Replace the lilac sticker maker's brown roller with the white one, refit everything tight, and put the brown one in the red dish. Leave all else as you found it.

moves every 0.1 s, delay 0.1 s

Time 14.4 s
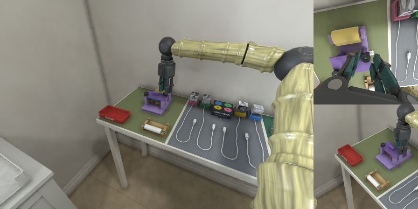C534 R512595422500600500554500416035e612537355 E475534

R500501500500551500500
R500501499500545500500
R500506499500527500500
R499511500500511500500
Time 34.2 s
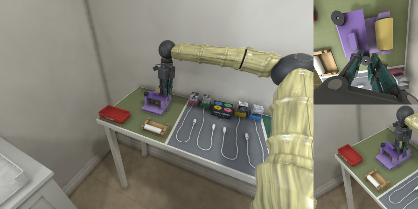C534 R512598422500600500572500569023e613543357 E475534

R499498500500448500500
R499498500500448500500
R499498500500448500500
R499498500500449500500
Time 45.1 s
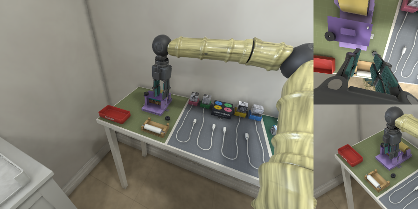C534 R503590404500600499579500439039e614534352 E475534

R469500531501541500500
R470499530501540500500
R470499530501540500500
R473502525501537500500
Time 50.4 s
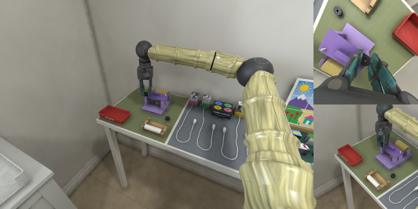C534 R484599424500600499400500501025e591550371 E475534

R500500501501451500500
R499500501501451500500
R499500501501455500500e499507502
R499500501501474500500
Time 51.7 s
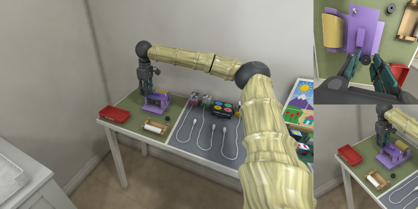C534 R484599424500600500445500416035e590553371 E475534

R501497499
R500491499500502500500
R499486500500509500500
R499489500501526500500
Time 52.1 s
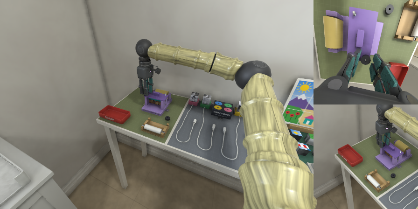C534 R484596424500600499442500418035e590553371 E475534

R499496500501543500500
R500499500500550500500
R500500500500551500500e500497499
R500499499500551500500
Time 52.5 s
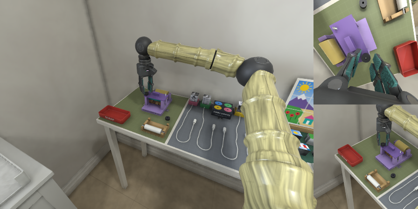C534 R484595424500600500405500469035e590549370 E475534

R500499499500551500500
R499499499500551500500
R499500500500551500500
R500499500500550501500e501496499
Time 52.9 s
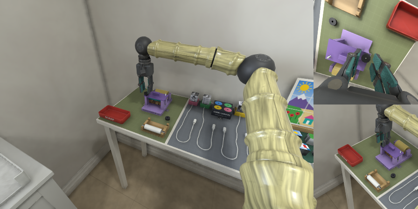C534 R484594424500600500411500545035e590546370 E475534

R500499499500551501500
R500500500500551500500
R499500500500551500500
R499499499500551500500e500495498
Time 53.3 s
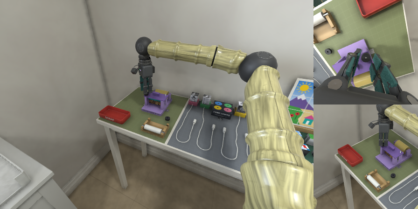C534 R484595424500600500468500595035e590544369 E475534

R500499499500551500500
R500500500500551500500
R499499500500550500500
R499499499500550500500
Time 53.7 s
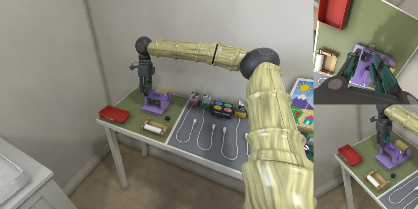C534 R484595424500600500543500590035e590541368 E475534

R500499500500551500500e500494498
R500499500500551500500
R500500500500551500500
R500500499500551500500
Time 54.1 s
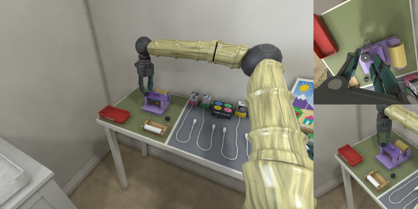C534 R484595424500600500594500534035e589537367 E475534

R500499499501551500500e499492497
R500499499500551500500
R500500500500551500500
R499499500500551500500
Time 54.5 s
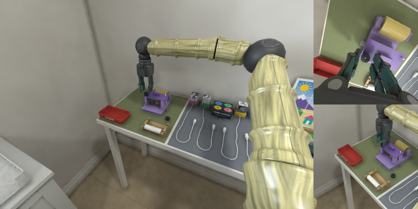C534 R484595424500600500591500458035e588533365 E475534

R499499499500551500500
R500499499500551500500e498491496
R500500500500550500500
R500499500500551500500
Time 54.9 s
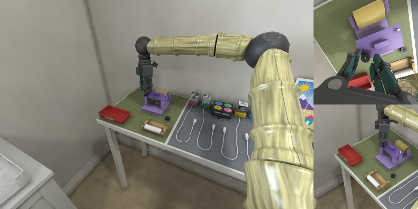C534 R484595424500600500535500406035e587528364 E475534

R499500500500545500500
R499506499501527500500e499498500
R500512500500511500500
R501511500
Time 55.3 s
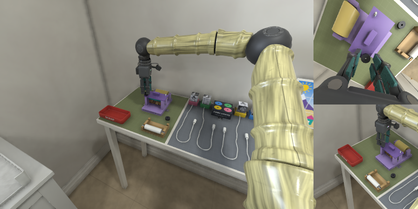C534 R484598424500600500481500402035e586526363 E475534

R499505500
hold
hold
hold
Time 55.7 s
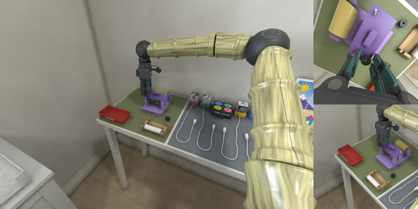C534 R484599424500600500481500402035e586526363 E475534

R500500499500500500465
hold
hold
hold
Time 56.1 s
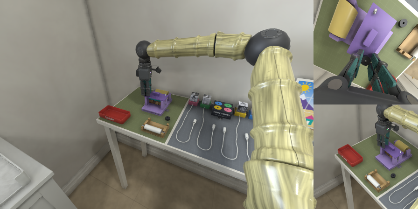C534 R484599424500600500481500402023e586526363 E475534

hold
R500499500500485500500
R500499500500463500500
R500499500500451500500
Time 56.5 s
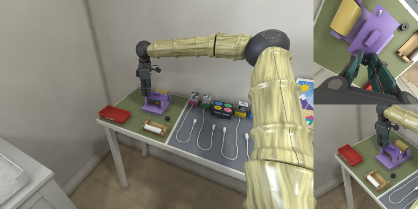C534 R484599424500600500498500400022e586527363 E475534

R500499500500449500500
R500499500500449500500
R500499500500449500500e504513504
R500499500500448500500
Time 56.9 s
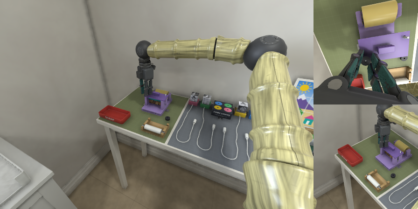C534 R484599424500600500569500427022e588531365 E475534

R500499500500448500500
R500499500500449500500
R500499500500449500500
R500499500500449500500
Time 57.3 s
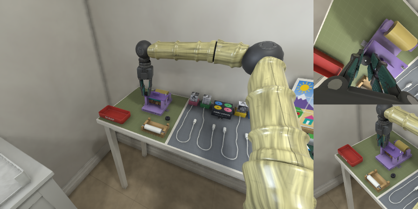C534 R484599424500600500600500498022e589535366 E475534

R500499500500449500500e504512503
R500499500500448500500
R500499500500448500500
R500499500500449500500
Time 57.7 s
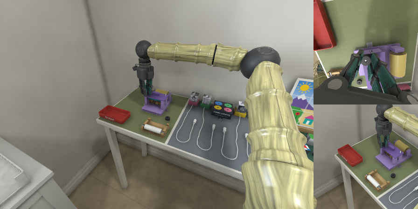C534 R484599424500600500572500569022e589540367 E475534

R500499500500449500500
R500499500500449500500
R500499500500449500500
R500499500500448500500e502509502
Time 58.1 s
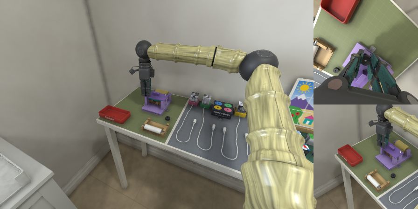C534 R484599424500600500503500600022e590543368 E475534

R500499500500448500500
R500499500500449500500
R500499500500449500500
R500499500500448500500e501509502
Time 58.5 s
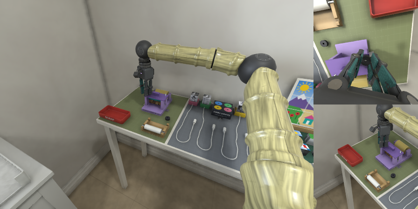C534 R484599424500600500432500573022e590546369 E475534

R500499500500448500500
R500499500500449500500
R500499500500449500500
R500499500500449500500
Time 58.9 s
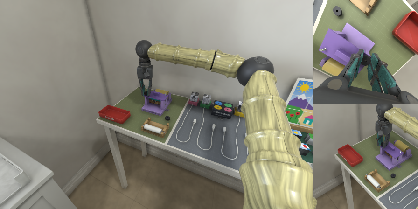C534 R484598424500600500400500503022e590549370 E475534

R500499500500448500500
R500499500500448500500e500507502
R500499500500449500500
R500499500501465500500
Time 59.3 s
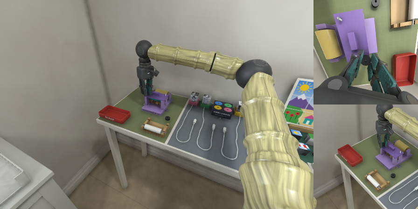C534 R484599424500600500434500425022e590552371 E475534

R499499500501485500500
hold
hold
R500499500500500500512
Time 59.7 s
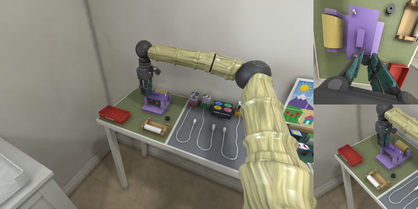C534 R484599424500600500445500417022e590553371 E475534

hold
R499500499
R499500499
R499497499500501500500
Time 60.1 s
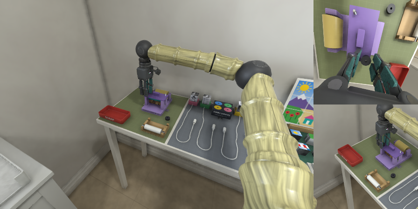C534 R484599424500600500445500416035e590552371 E475534

R500491499500503500500
R500487499500510500500
R499491499500528500500
R499498500500544500500e500496499
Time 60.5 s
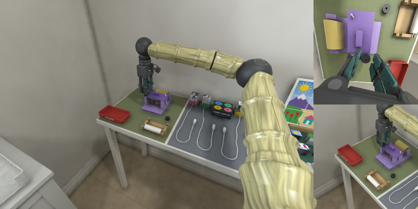C534 R484595424500600500435500424035e590551371 E475534

R500500500500550500500
R500500500500551500500
R500499499500551500500e499495499
R500499499500551500500
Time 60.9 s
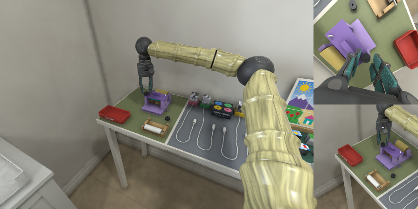C534 R484595424500600500400500490035e590548370 E475534

R500500500500551500500
R499499500500551500500
R499499500500551500500e499495499
R500499499500551500500
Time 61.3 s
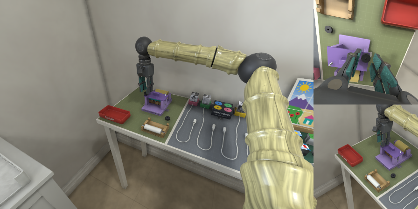C534 R484595424500600500422500563035e590545369 E475534

R500500500500551500500
R500500500500551500500
R499499499500551500500
R500499499500551500500e500495498
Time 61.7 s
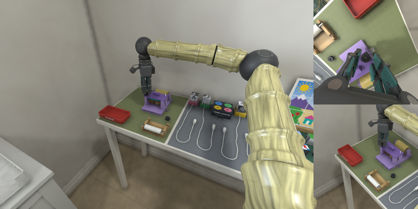C534 R484595424500600500489500599035e590542368 E475534

R500499499500551500500
R499500500500551500500
R499499500500551500500
R500499499500550500500
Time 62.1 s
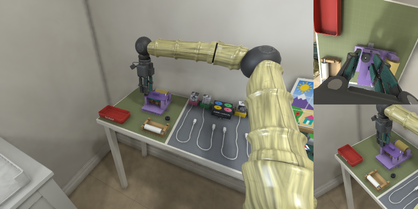C534 R484595424500600500562500579035e589539367 E475534

R500500499500551500500e500494498
R500499500501551500500
R500500500501551500500
R500499500500550500500
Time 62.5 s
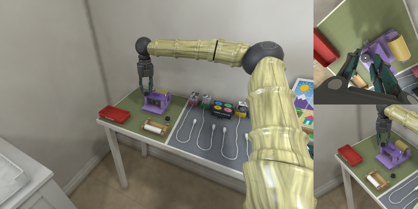C534 R484595424500600500599500513035e589535366 E475534

R499499500500551500500
R499499500500551500500e498492497
R500499499500551500500
R500499499500551500500
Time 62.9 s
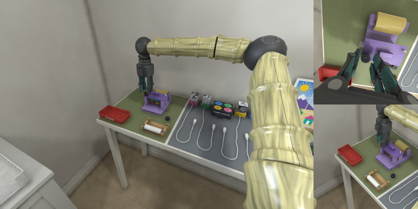C534 R484595424500600500580500439035e588531365 E475534

R499499499500551500500
R500500500501551500500e498490496
R500500500500551500500
R500502500500543500500
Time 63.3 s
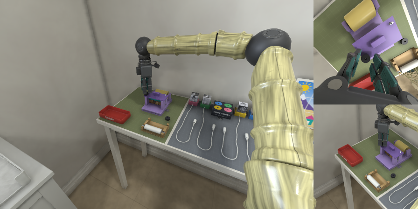C534 R485595424500600500514500401035e587526363 E475534

R499506500500525500500
R499510499500510500500
R500509500
R500505500
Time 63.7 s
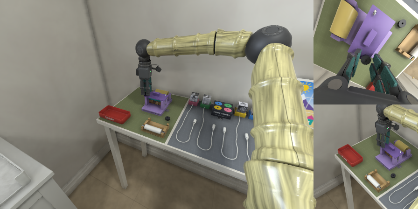C534 R484598424500600500480500402035e585524362 E475534

hold
hold
hold
R500500499500500500465
hold
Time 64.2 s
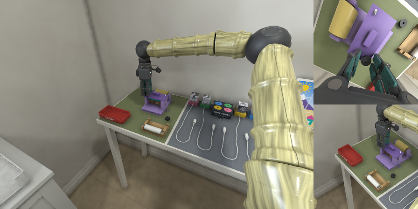C534 R484599424500600500481500402035e585524362 E475534

hold
hold
R500499500501498500500
R500499500500482500500
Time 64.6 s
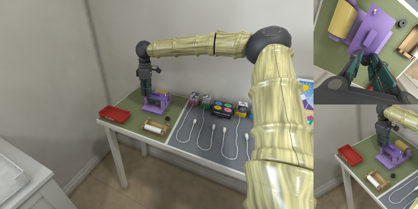C534 R484599424500600500481500402025e585524362 E475534

R500499500500462500500
R500499500500452500500e505514505
R499499500500449500500
R499499500500448500500
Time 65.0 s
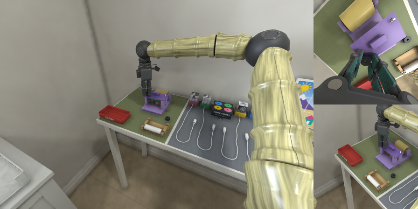C534 R484599424500600500528500404025e587528363 E475534

R499499500500449500500
R500499499500449500500
R500499499500448500500
R500499499500448500500e503513504
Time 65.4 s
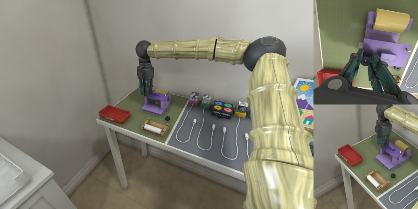C534 R484599424500600500588500452025e588532365 E475534

R500499499500449500500
R500499499500448500500
R500499499500448500500
R500499499500449500500
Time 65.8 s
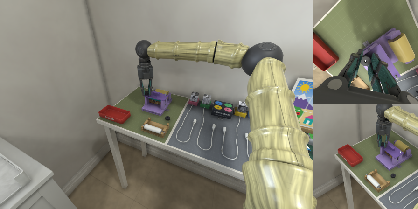C534 R484599424500600500596500528025e589537366 E475534

R500499499500449500500
R501499499500449500500e502512504
R501499499500449500500
R501499499499449500500
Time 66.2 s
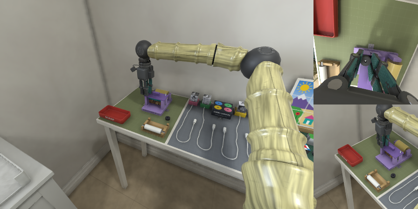C534 R484599424500600501548500588025e590541368 E475534

R501499499500448499500
R501499499500448499500
R501499500500449499500
R501499500500449499500
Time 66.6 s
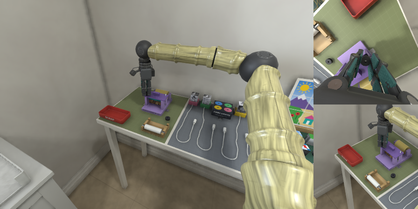C534 R484599424499600500462500593025e590545369 E475534

R501499500500449499500e500509503
R501499500500449500500
R501499500500449500500
R501499500501448499500
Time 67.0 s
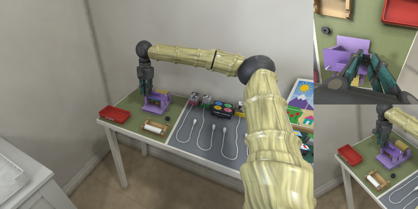C534 R484599424499600500413500548025e591548370 E475534

R500499500501449499500
R500499500500449500500
R500499500500449500500e500508502
R499499500501448500500
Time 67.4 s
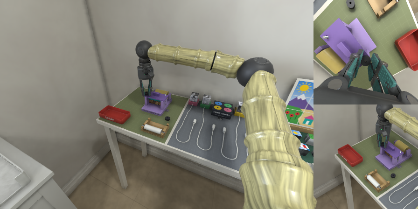C534 R484599424500600499404499472025e591550370 E475534

R499499500501450500500
R499499500501466500500
R498499500500487500500
hold
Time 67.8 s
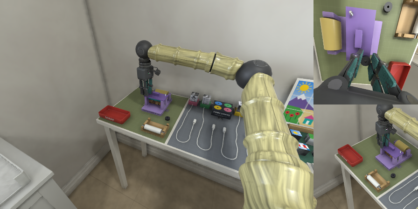C534 R484599424500600500443499418025e591552371 E475534

R498499500501500500500
hold
R498499500501500500510
hold
hold
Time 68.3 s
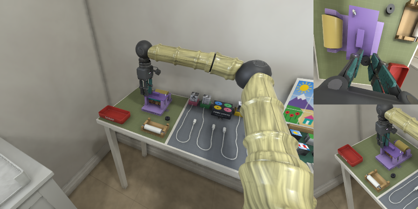C534 R484599424500600500445500417029e590552371 E475534

R501500499500501500500
hold
R500494500500502500500
R499487500500505500500
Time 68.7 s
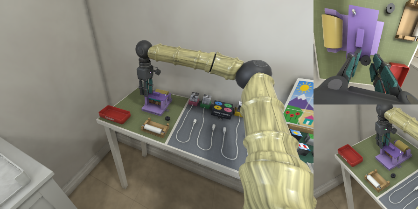C534 R484599424500600500444500417035e590552371 E475534

R499489499500520500500
R500495499500539500500e500496499
R500499500500549500500e500497499
R500500500500551500500
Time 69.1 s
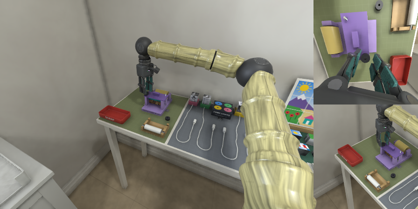C534 R484595424500600500421500438035e590550370 E475534

R500499499500551500500
R500499499500551500500
R500500500500551500500
R499500500500550500500e499496499
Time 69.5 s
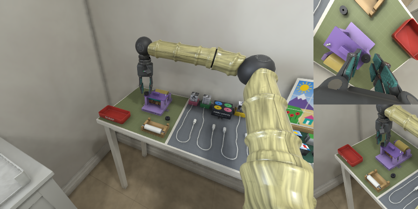C534 R484595424500600500401500512035e590547370 E475534

R499499499500551500500
R500499500500551500500
R500499500500551500500
R499499499500551500500
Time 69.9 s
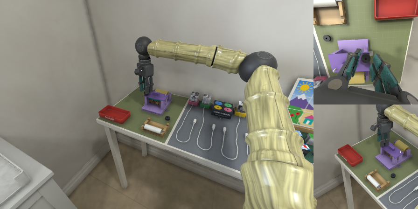C534 R484595424500600500437500578035e590544369 E475534

R499500499500551500500e499495499
R500499500500551500500
R500500500500551500500
R500499499500551500500
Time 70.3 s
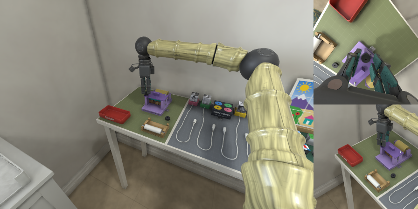C534 R484595424500600500510500599035e589541368 E475534

R499499499501551500500
R500499500501551500500e500494498
R500500500500551501500
R500500500500551501500
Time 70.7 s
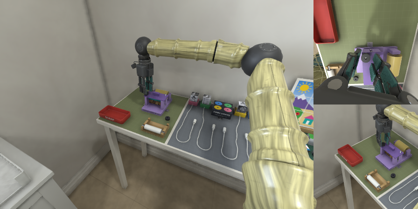C534 R484595424500600500577499564035e589537367 E475534

R500499499500551500500
R499499499500551500500
R499499500500551500500
R500499500500551500500e497492497
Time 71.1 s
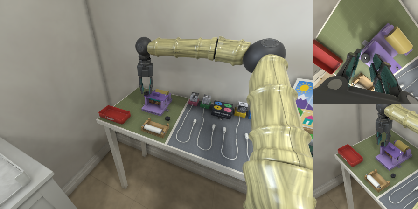C534 R484595424500600500600500491035e589533365 E475534

R500499500500551500500
R500500499500551500500
R499499499500550500500
R500499500500550500500e497489496
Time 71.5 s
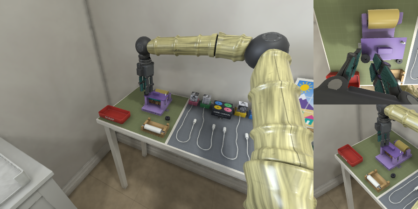C534 R484595424500600500564500423035e587528363 E475534

R500500500500551500500
R500500500500549500500
R499504499500533500500
R499508499500515500500
